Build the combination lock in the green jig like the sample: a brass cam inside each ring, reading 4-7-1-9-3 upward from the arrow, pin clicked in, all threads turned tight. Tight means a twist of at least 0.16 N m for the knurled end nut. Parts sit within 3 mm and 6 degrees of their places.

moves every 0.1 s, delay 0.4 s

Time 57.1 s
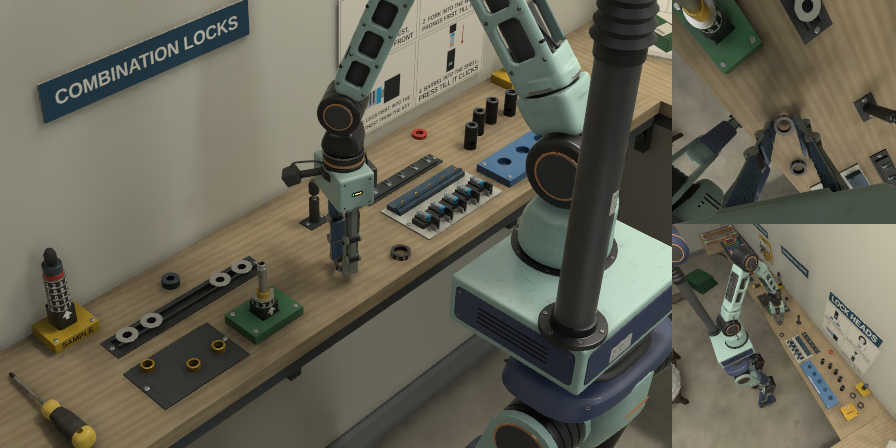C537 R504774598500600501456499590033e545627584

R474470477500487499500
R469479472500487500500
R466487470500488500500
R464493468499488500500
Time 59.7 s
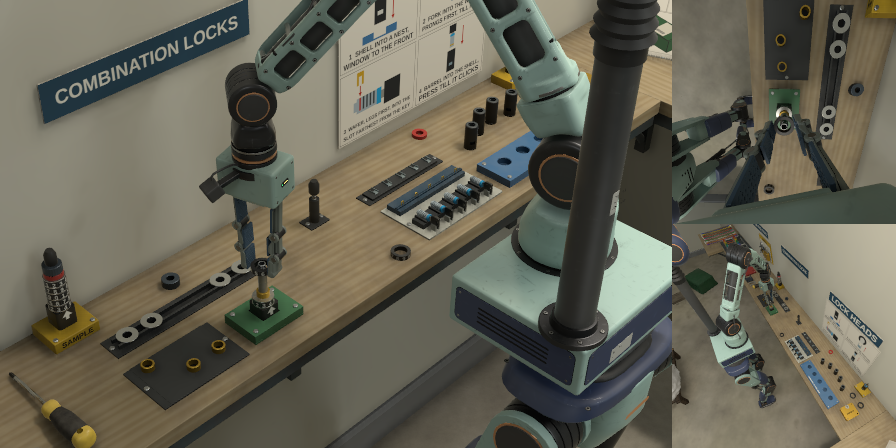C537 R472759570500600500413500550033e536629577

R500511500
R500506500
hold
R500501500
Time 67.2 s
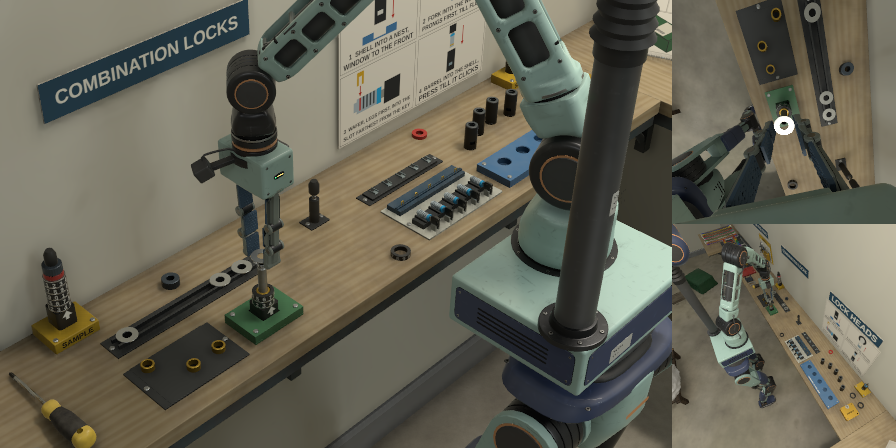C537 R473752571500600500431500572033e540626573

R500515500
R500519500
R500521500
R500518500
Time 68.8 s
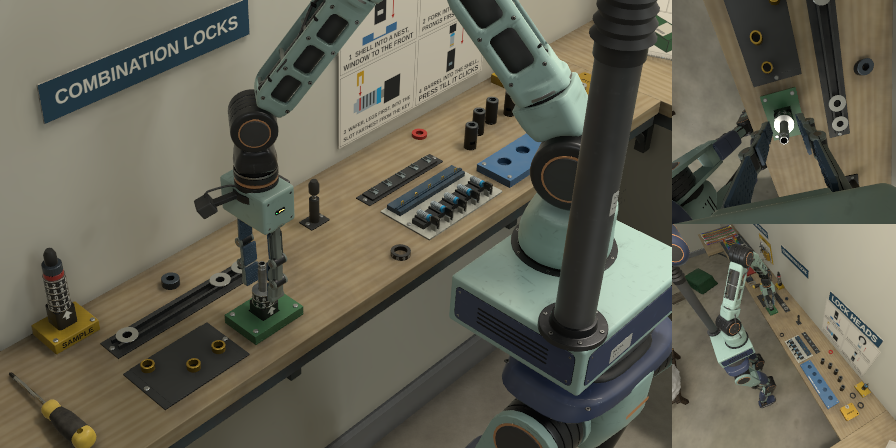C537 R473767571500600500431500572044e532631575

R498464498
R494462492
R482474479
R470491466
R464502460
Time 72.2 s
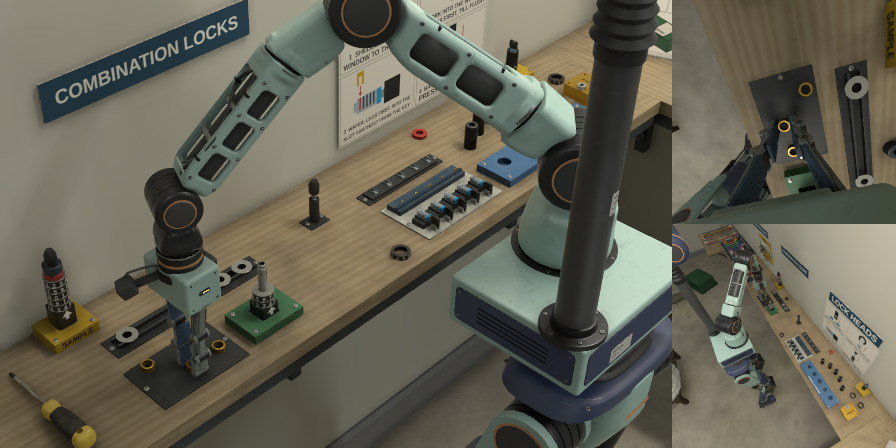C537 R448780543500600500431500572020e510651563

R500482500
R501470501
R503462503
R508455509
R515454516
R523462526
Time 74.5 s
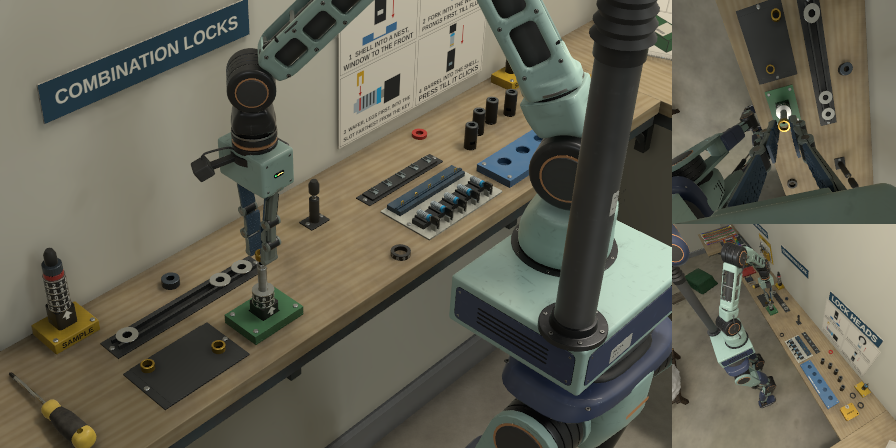C537 R473752571500600500431500572020e541626573

R500520500
R500522500
R500518500
R500512500
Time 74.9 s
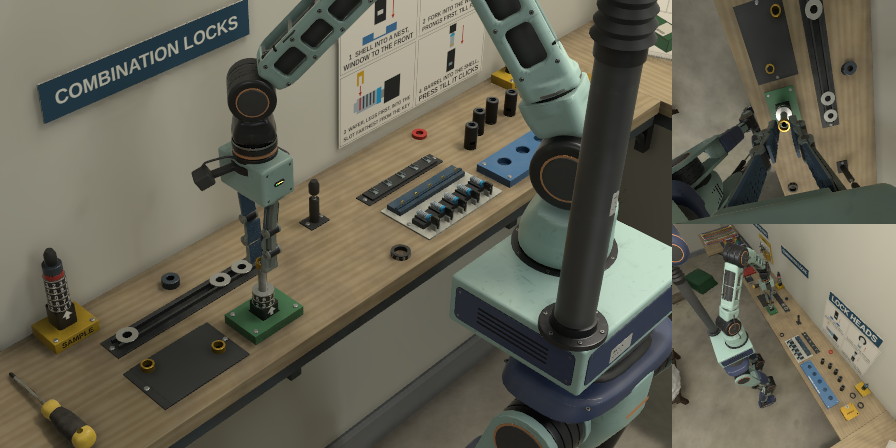C537 R473756571500600500431500572020e538627574

R500506500
R500503500
hold
R500500500500500500511
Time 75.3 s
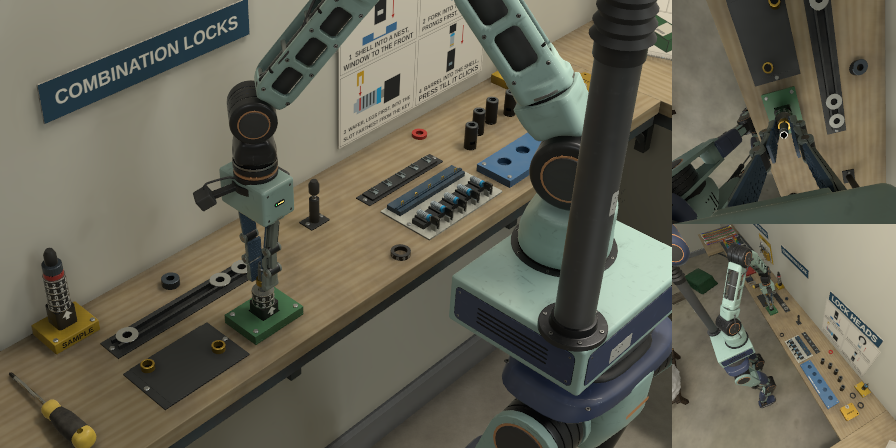C537 R473765571500600500431500572020e533631575

hold
hold
hold
hold
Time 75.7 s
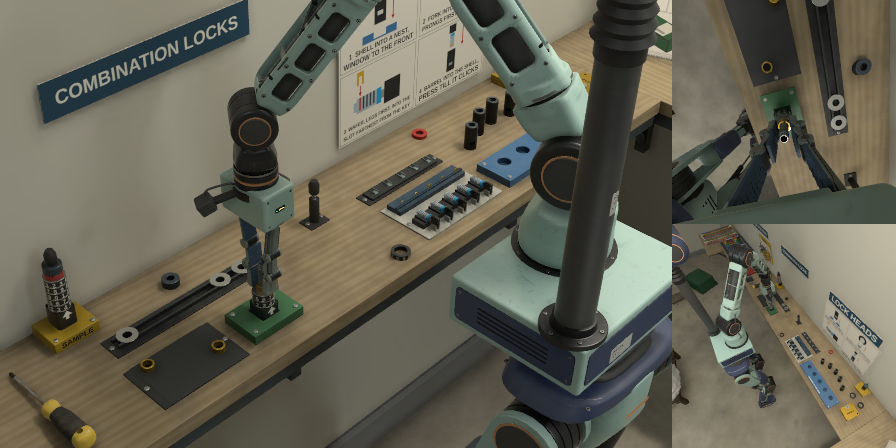C537 R473766571500600500431500572020e533631575

hold
R500489500
R501476501500499500517
R504465503500498500500
R510461508500496500500
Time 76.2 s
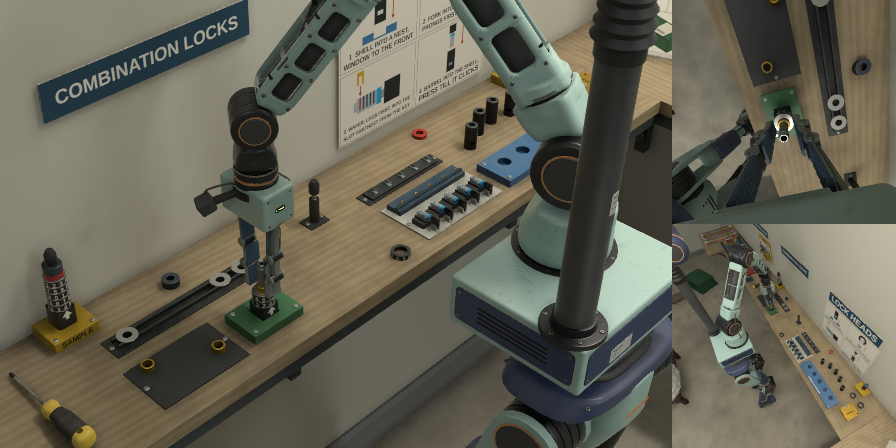C537 R473766571500600500431500572031e533631575

R523467516500495500500
R535479524500495500500
R542489529499495499500
R543495531499495499500
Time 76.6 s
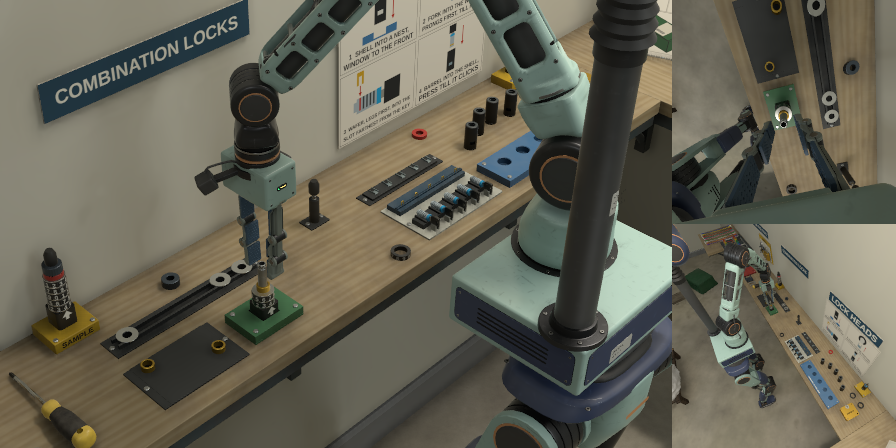C537 R475752572500600500428499570048e542625574

R544498531500495499500
R543499530500495499500
R543501530500495499500
R541504530500495499500
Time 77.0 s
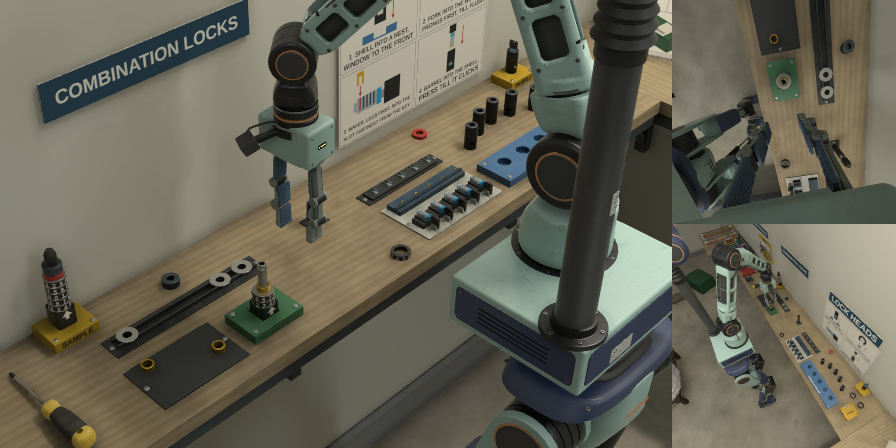C537 R491746584499600500423500564048e558618572

R540509529500495499500
R540516528500495499500
R534527524501495500500
R528536520501495500500
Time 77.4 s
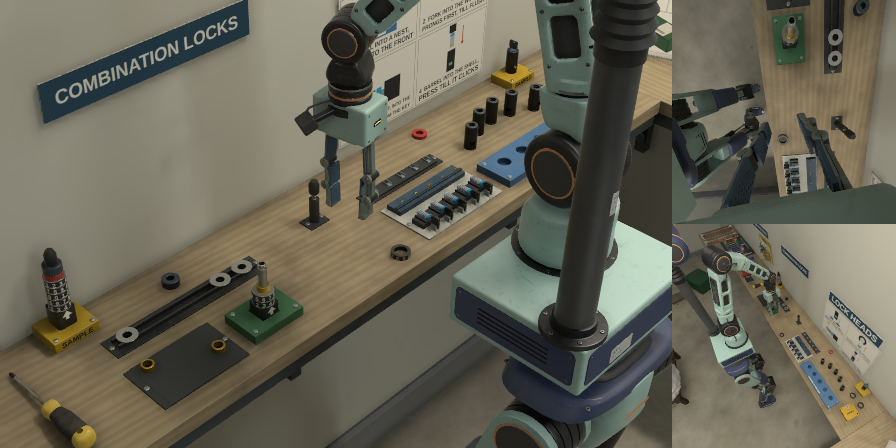C537 R510746597499600499419500558048e568616568

R517537512500495499500
R510535507500495499500
R504526503501495500500
R501516500501496500500
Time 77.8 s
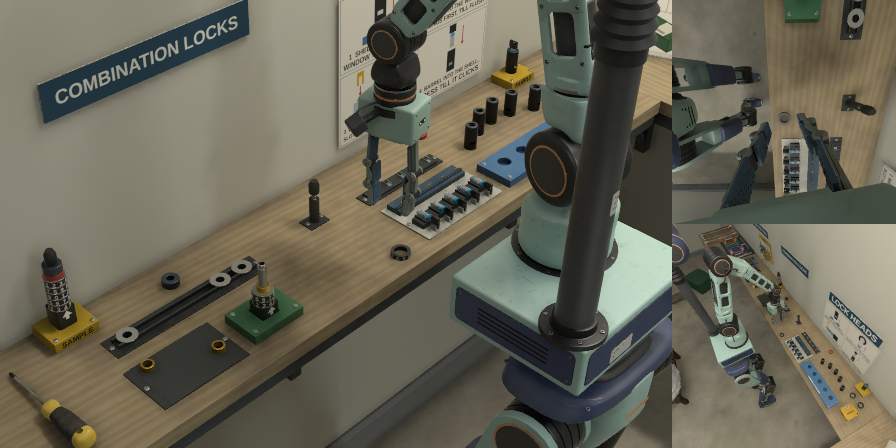C537 R525757607499600500415499552048e568617575

R500508500501497500500
R500504501501498500500
hold
hold
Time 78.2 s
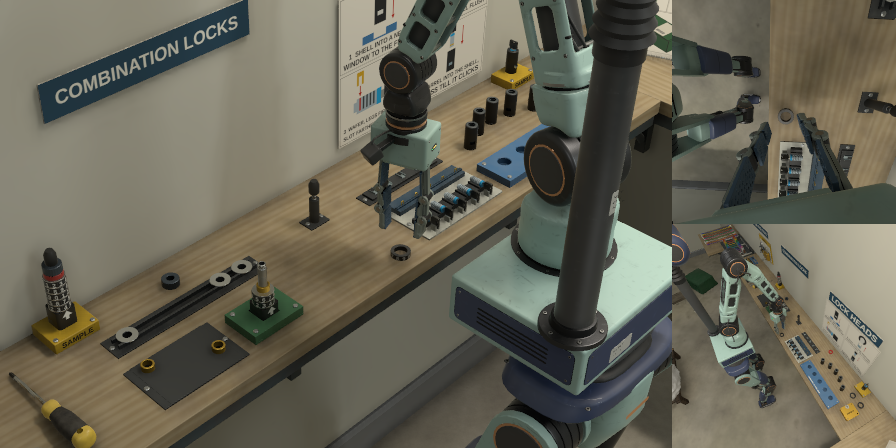C537 R528769609500600499411500546048e562621585

hold
R499513502
R499526504
R499527504
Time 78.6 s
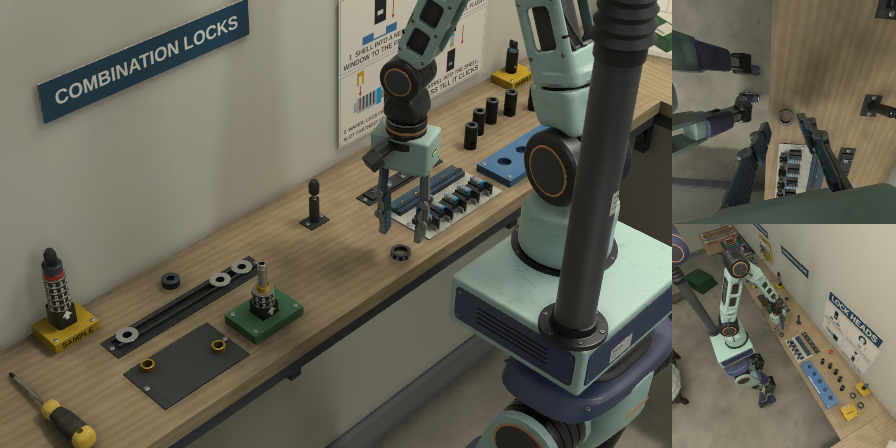C537 R528770609500600500410500544048e561621586

R500519501
R500509500
R500504500
hold
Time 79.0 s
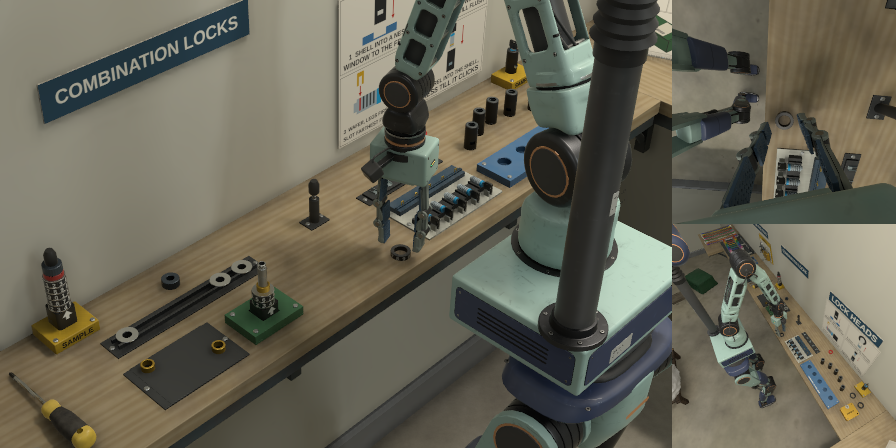C537 R528779611500600500410500544048e555626593

hold
R500500500500499500481
hold
hold
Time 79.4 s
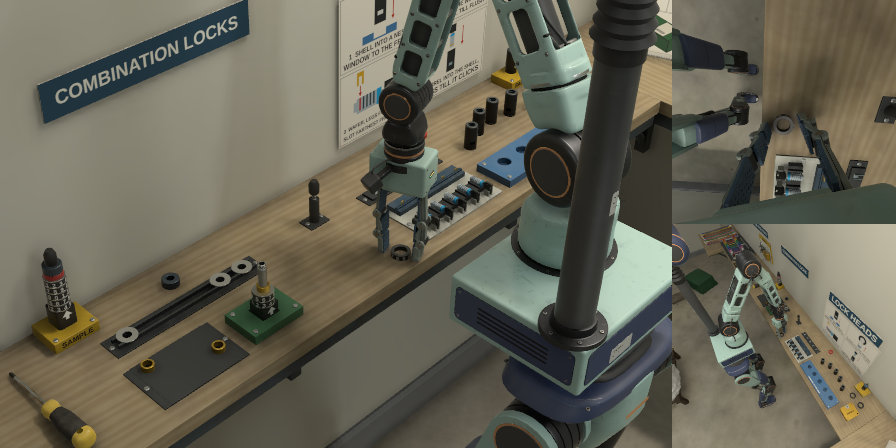C537 R528781611500600500410500544048e552628594

hold
hold
hold
R500492500
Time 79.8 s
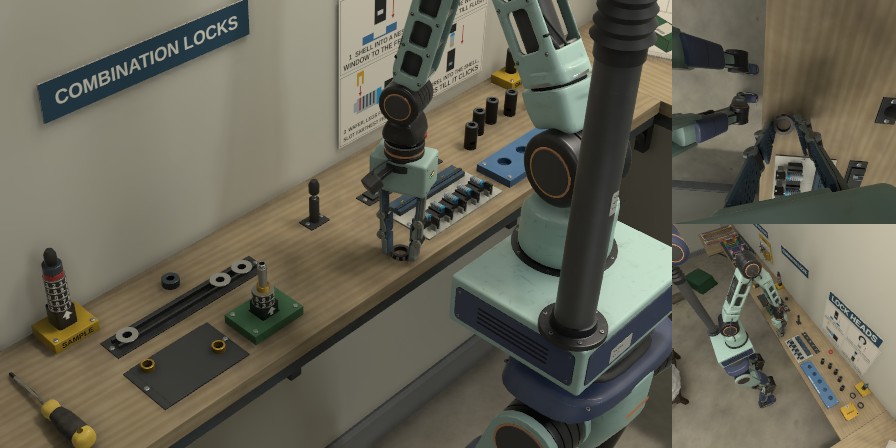C537 R528781611500600500410500543033e552628594

R500482500500501500500
R500471499500505500500
R498462498500510500500
R493456494499512500500
R486455490499512500500
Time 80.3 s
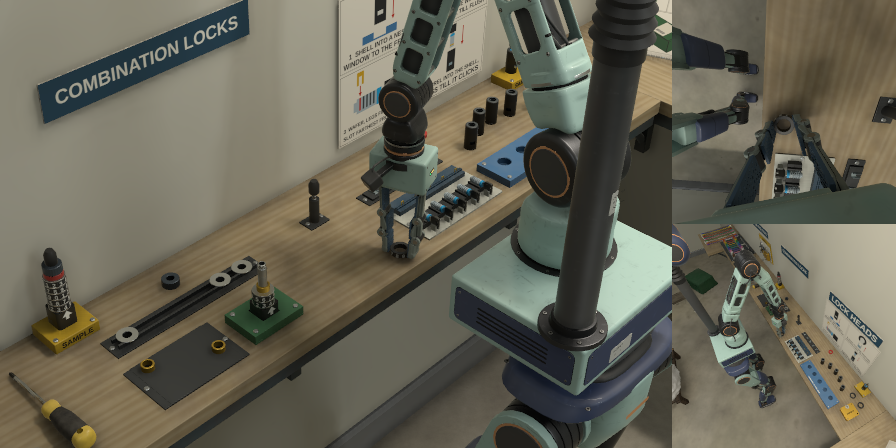C537 R528778611500600500410500544032e555626592

R476462483500512499500
R468470477500512499500
R462481473500512500500
R460489471499511501500
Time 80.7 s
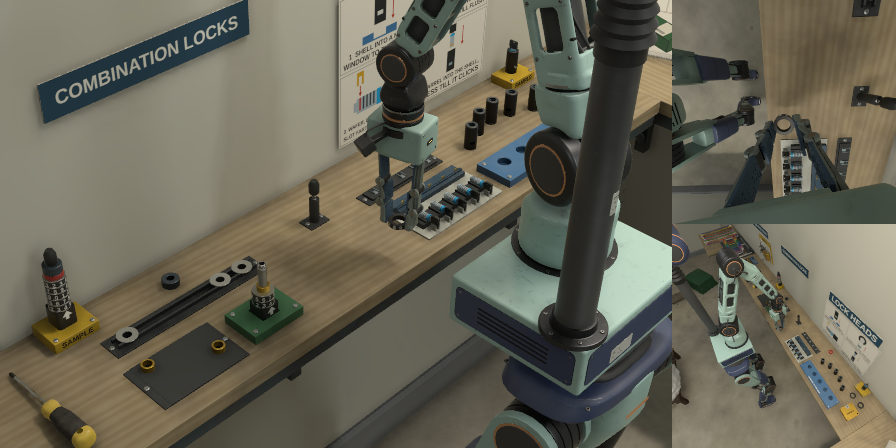C537 R525760608499600500418499558032e566618577

R459495470499511500500
R458498470500512500500
R458500469500512501500
R459501469500512501500
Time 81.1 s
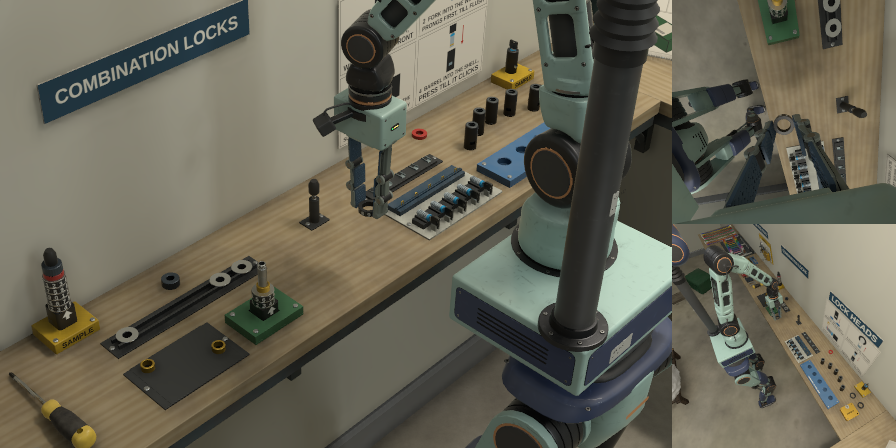C537 R510750597500600500430500571032e565616571

R459500470500512501500e473509497
R458500471500512501500e472509495
R465500474499511501500
R472501479500511501500
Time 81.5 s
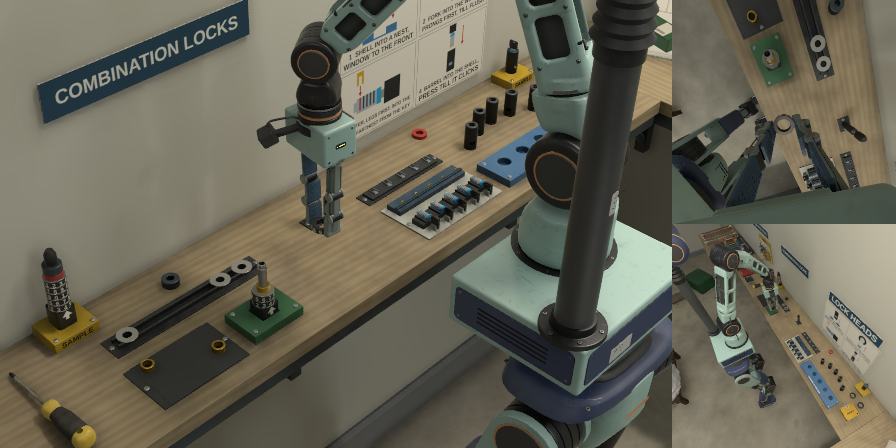C537 R491750584501600501443500582032e555619572

R481502486500510501500
R490503493500508501500
R496503498499505501500
R499502500
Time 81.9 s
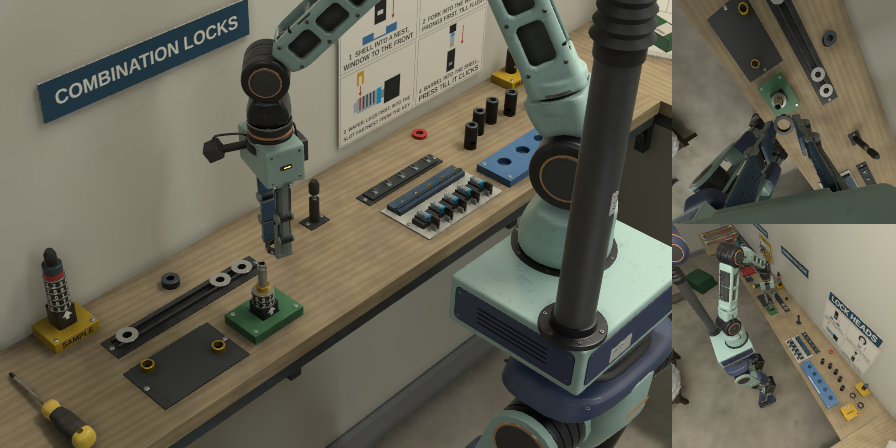C537 R476750572501600500459500591032e543624571

R500501500500501500500
hold
hold
hold
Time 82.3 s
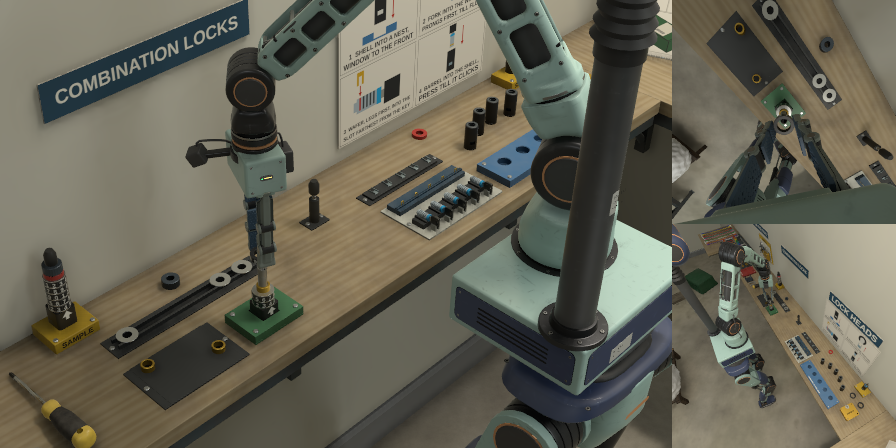C537 R473751571500600500466500594032e541625570

R500504501500498500500
R500507501
R501508500500499500500
R501508500500499500500
R500510500
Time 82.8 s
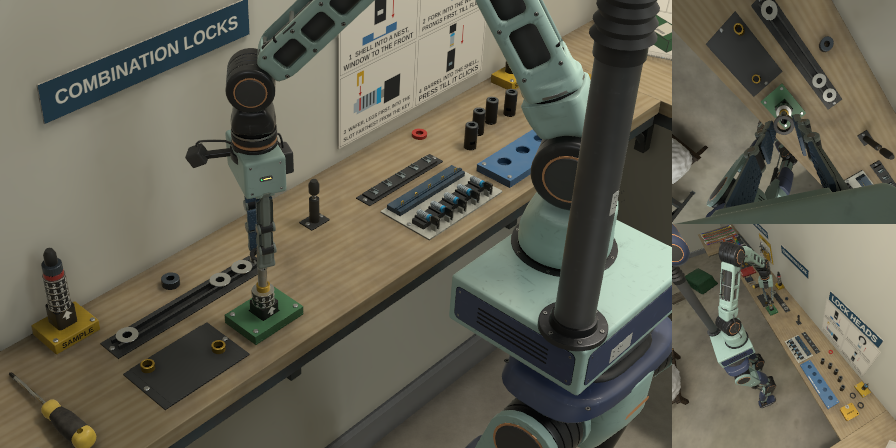C537 R473751571500600500466500594032e541625570

R500513500
R500514500
R500514500
R500513500
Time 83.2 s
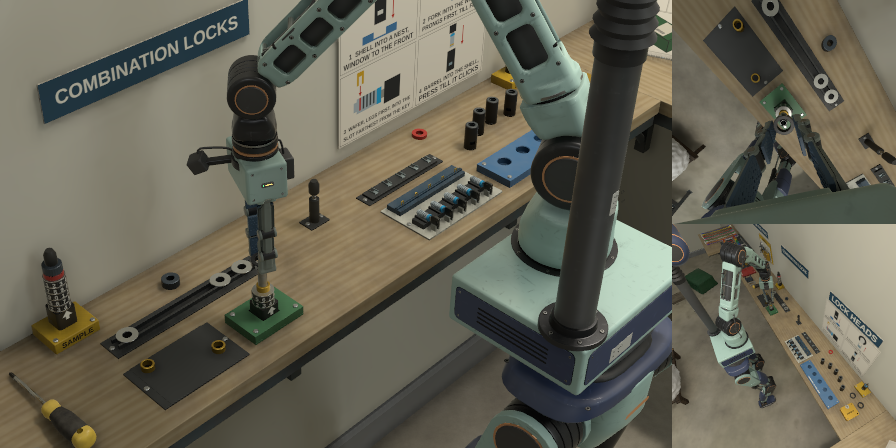C537 R473755571500600500464500593032e538626571

R500513499
R500512499
R499510500
R500506500
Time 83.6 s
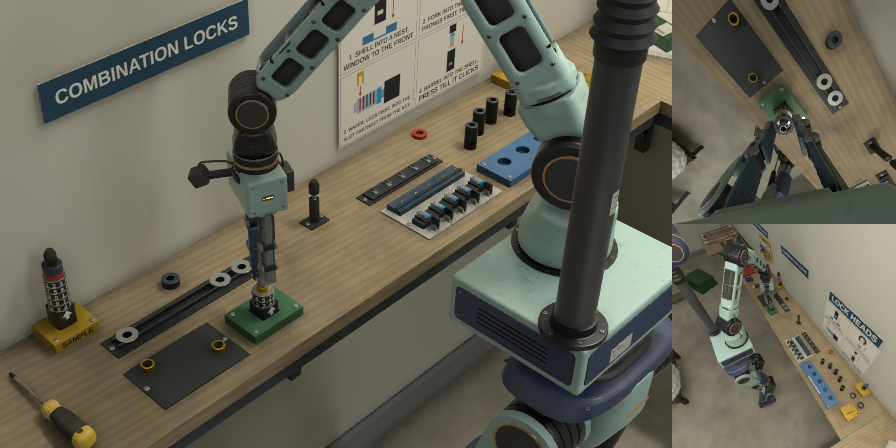C537 R473761571500600500464500593032e535629572

R500502500
hold
R500500500500500500512
hold
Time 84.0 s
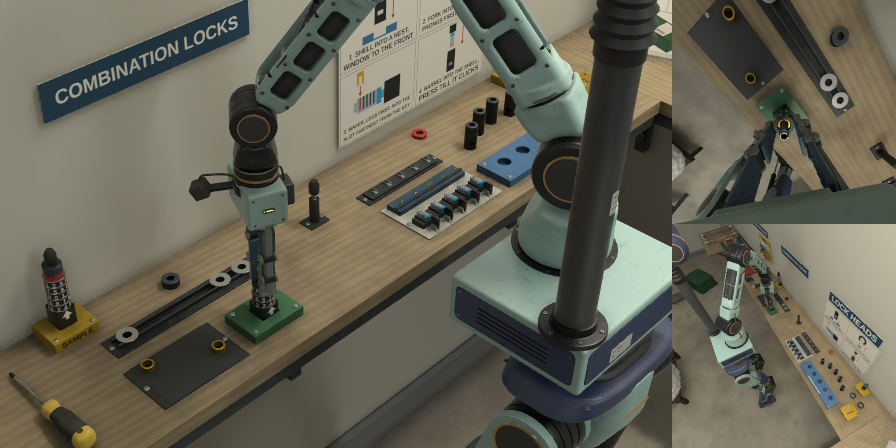C537 R473766571500600500464500593032e532630572

hold
hold
hold
hold
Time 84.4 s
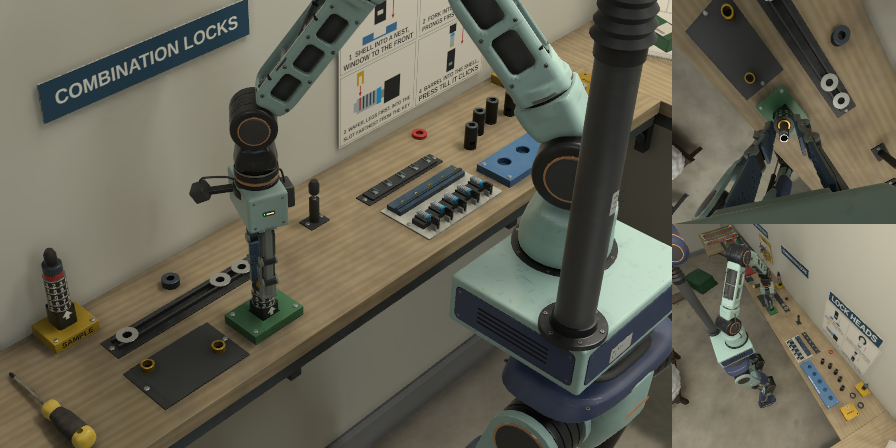C537 R473766571500600500464500593036e532630572

R500489501
R499476500500500500504
R496465499500497500500
R490463497500495500500
R475472494500494500500
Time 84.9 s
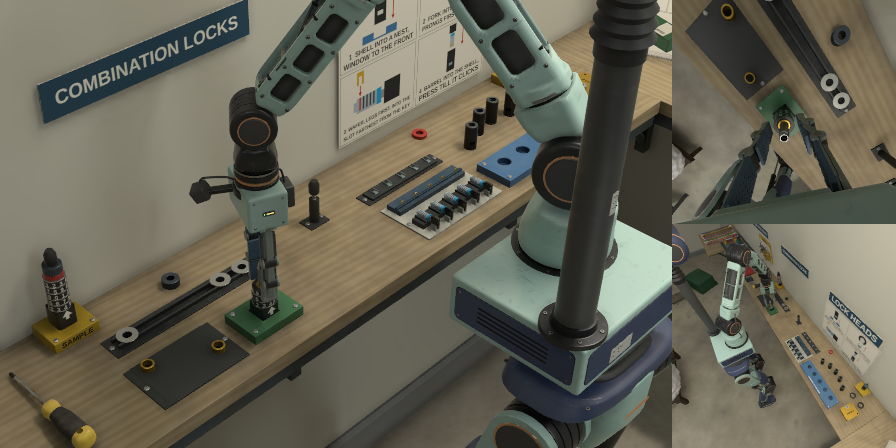C537 R473766571500600500464500593045e533630572

R461485491500493500500
R454495489500493499500
R453499489500494500500
R454501488500494500500
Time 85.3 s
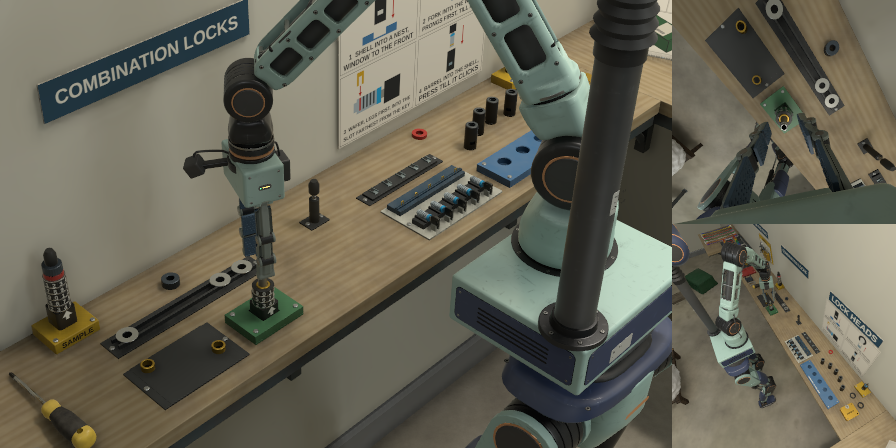C537 R469751570499600500460499592049e538626571

R453502488500493501500
R454507489500494501500
R456512490500494501500
R459520490500494501500
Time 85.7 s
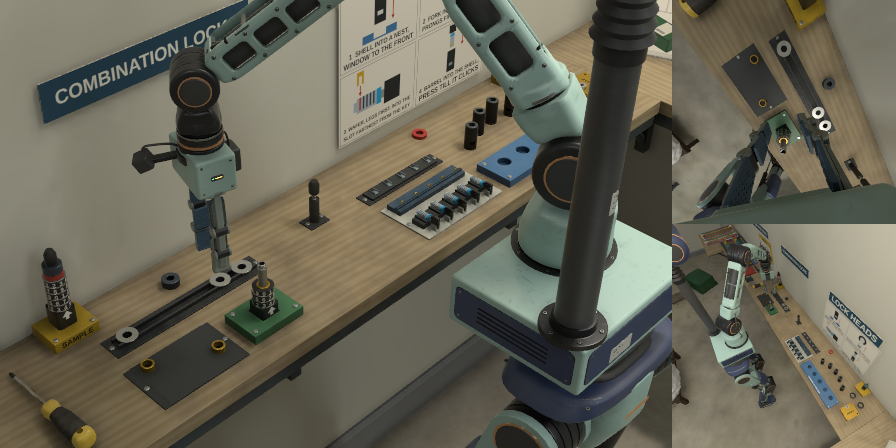C537 R450748566500600500451500587049e524636571

R465527491500494501500
R475532494500493501500
R484533497500493501500
R492526499500494502500
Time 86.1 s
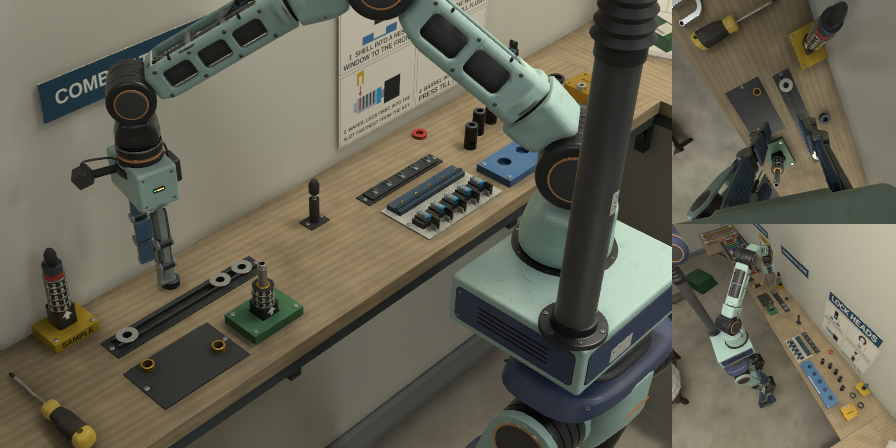C537 R431752561501600500443500582049e510651569

R497517499500494501500
R500509500500495501500
R500504500
hold
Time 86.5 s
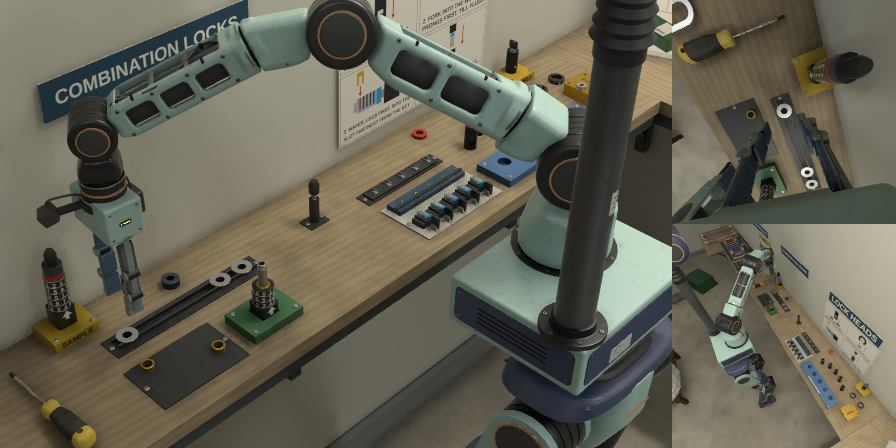C537 R421766559501600500435500576049e502664568

R500500500
hold
hold
R501513500
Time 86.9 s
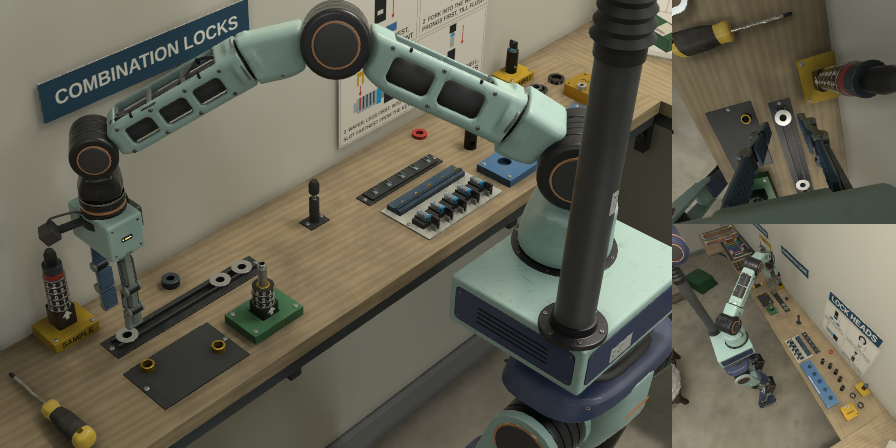C537 R421769559500600500431500572049e502665568

R502524499
R502526499
R501518500
R500509500
R500505500
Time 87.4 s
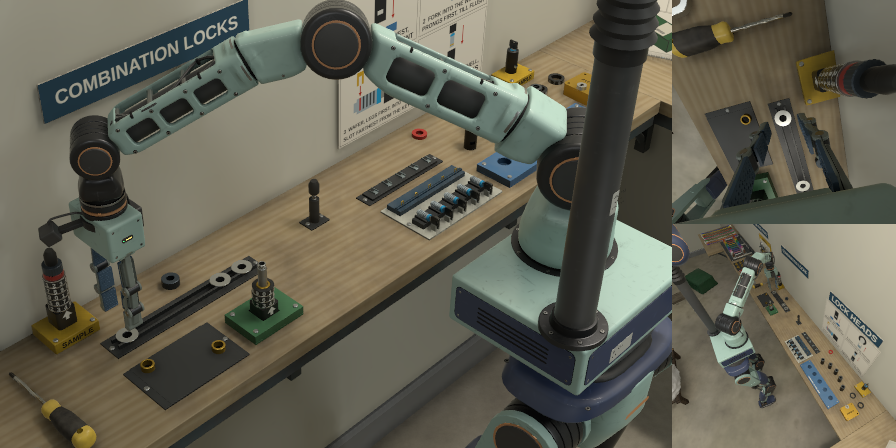C537 R421773559500600500431500572049e501667568

hold
hold
R500499500500499500481
hold
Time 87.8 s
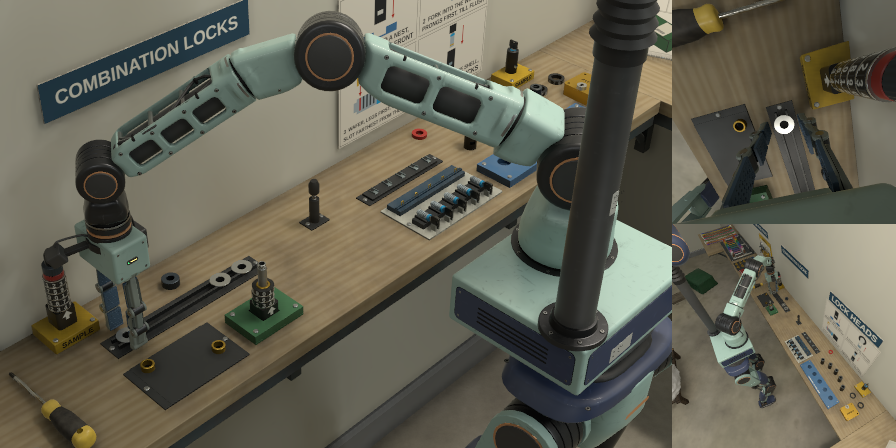C537 R421780558500600500431500572049e500670568

hold
hold
hold
hold
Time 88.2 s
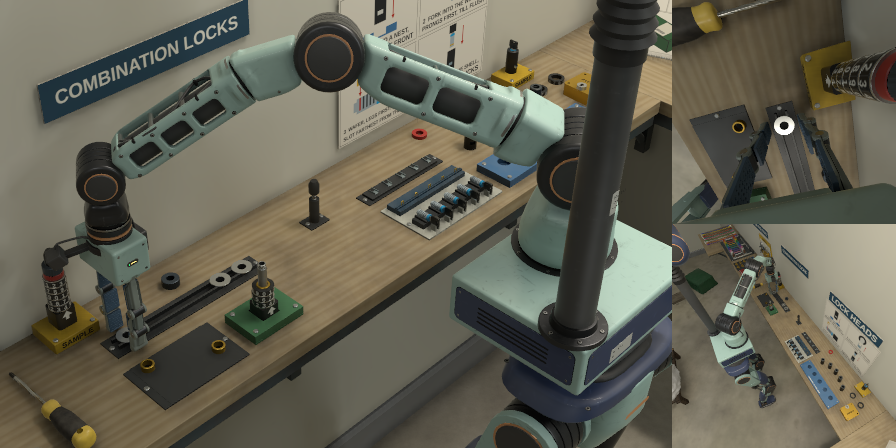C537 R421780558500600500430500572045e500670568

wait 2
R500492500
R500483500
R501471501
R504462501
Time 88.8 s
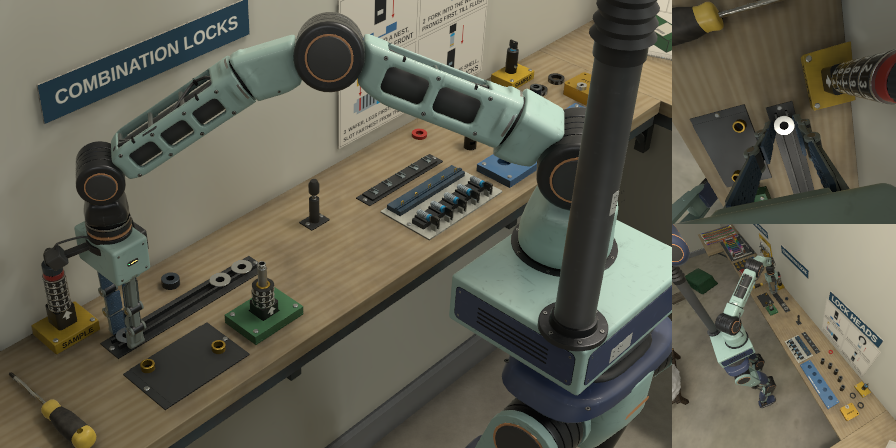C537 R421780558500600500430500572033e500670568

R510457502
R518460504
R527467507
R535474509
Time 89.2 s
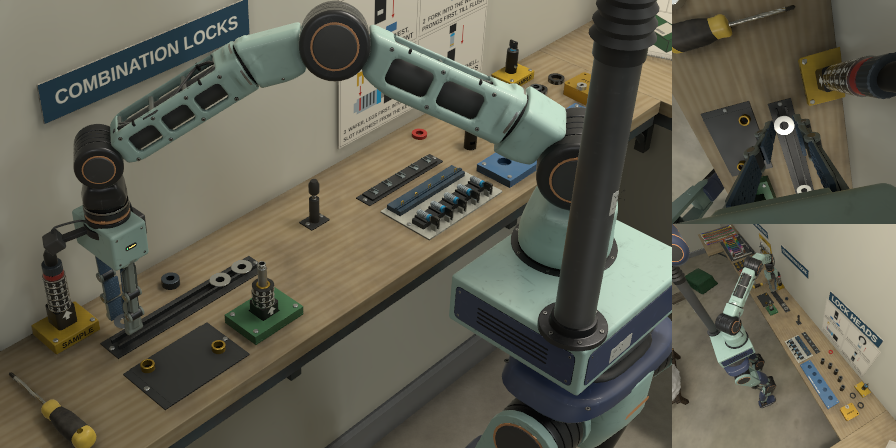C537 R422768559499600500430499572033e503663569

R541482510
R544490511
R544496511
R544498511
